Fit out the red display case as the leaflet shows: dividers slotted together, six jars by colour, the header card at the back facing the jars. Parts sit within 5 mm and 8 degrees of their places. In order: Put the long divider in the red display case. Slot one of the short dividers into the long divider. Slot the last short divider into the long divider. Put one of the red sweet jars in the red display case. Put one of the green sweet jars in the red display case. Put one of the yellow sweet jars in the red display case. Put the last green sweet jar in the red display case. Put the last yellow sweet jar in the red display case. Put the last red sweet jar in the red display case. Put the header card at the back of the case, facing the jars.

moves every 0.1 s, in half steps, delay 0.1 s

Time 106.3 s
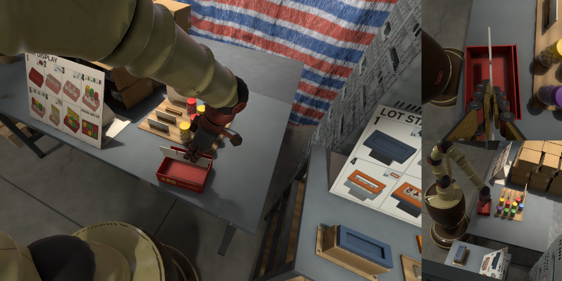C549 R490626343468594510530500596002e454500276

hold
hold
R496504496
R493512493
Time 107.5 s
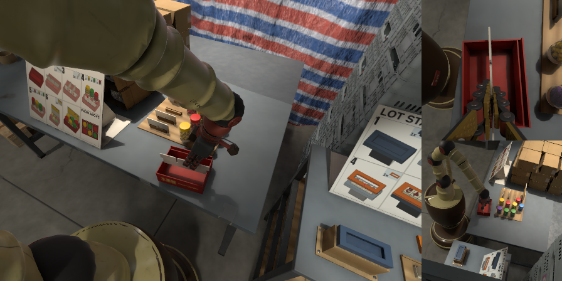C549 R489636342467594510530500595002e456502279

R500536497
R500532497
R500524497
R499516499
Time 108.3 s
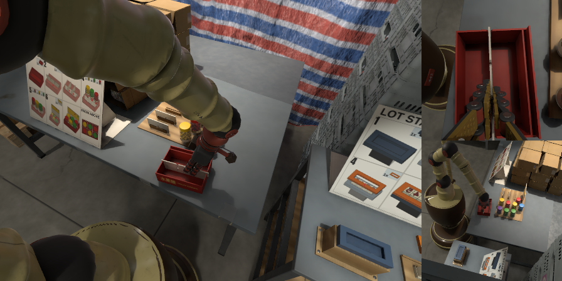C549 R489645342468594510530500595002e460505283

hold
hold
hold
R500498500500500500500
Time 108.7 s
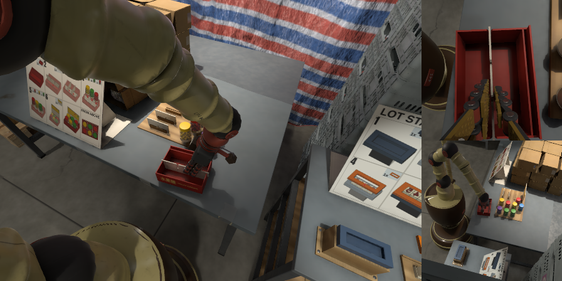C549 R489645342467594511530500595012e461506283

hold
hold
R500496497
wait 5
R499496499
hold
hold
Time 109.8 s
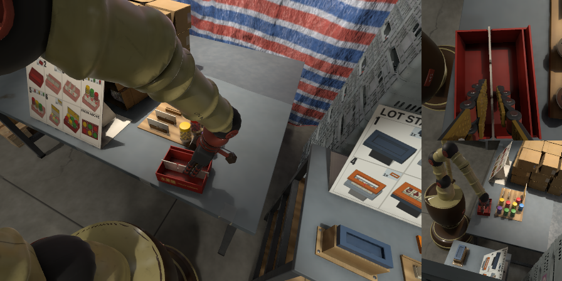C549 R489645342468594510530500595016e461506283

hold
R499482499
R499466499
R500444500
R498430507499502499514
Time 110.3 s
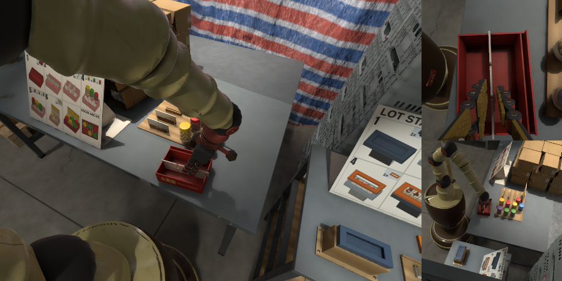C549 R489641342468594511531500595016e459504281

R488422532499504499500
R477428558499504499500
R467450580499504499500
R462474596500504497500
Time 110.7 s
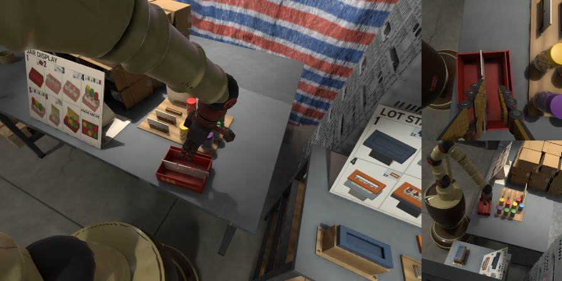C549 R486626350470595511533500594025e453500278

R459490601499506499500
R459492604500506497500
R461494603500506497500
R459496601501506499500
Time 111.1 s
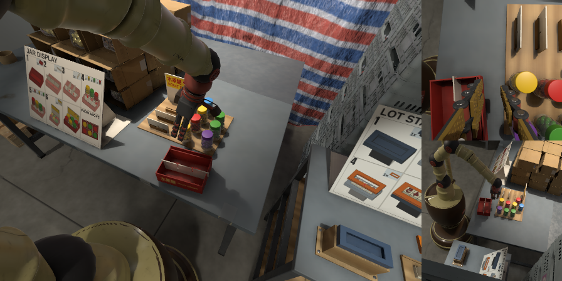C549 R478624371472596510536501593030e453501287

R459498601501506499500
R461502603501506499500
R461504603501506499500
R461506600503506497500
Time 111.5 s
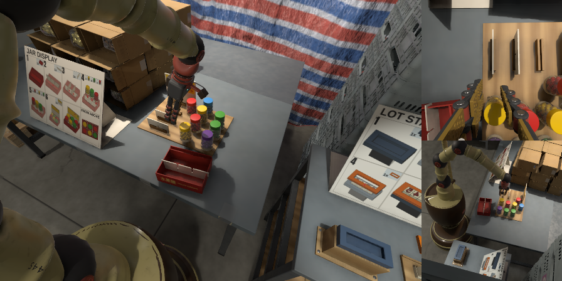C549 R470624392474596510540501592030e454505300

R464510586503504497500
R474518567501504499500
R485524540501504499500
R495526515
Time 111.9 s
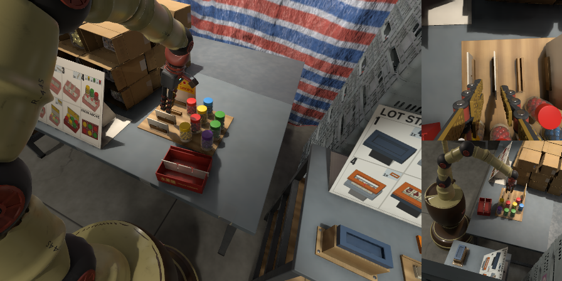C549 R463627409476597510543501591030e453511312

R500516500
hold
hold
hold
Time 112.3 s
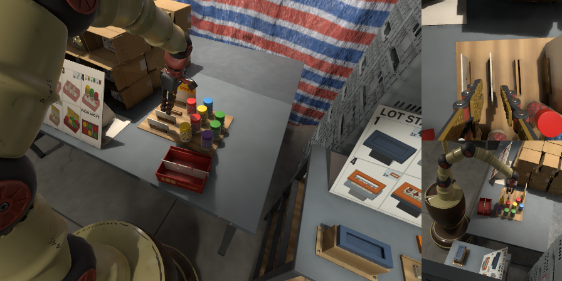C549 R463630410477597511543500590030e453513315

R500510497
R502526496
R502538496
R503540497
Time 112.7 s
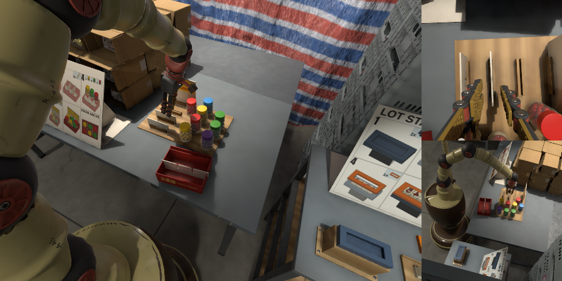C549 R463634410477597511543500590030e453513316

R502536496
R502528496
R500514497
hold
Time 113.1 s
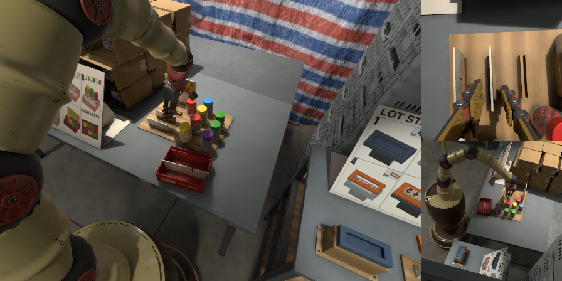C549 R463642410477597511543500590030e454516319

hold
R500496497500500500470
hold
hold
hold
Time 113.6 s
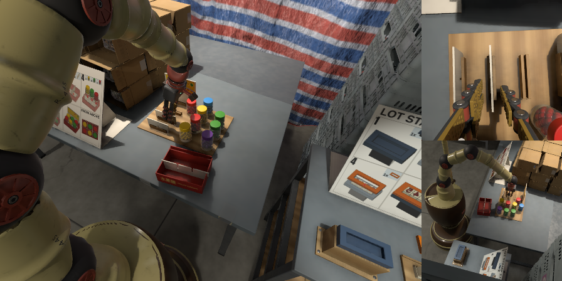C549 R463642410477597511543500590029e454517319

hold
hold
hold
hold
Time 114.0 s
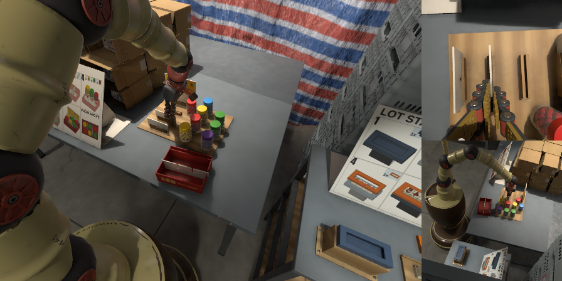C549 R463642410477597511543500590003e454517319

hold
hold
hold
hold
R501480499
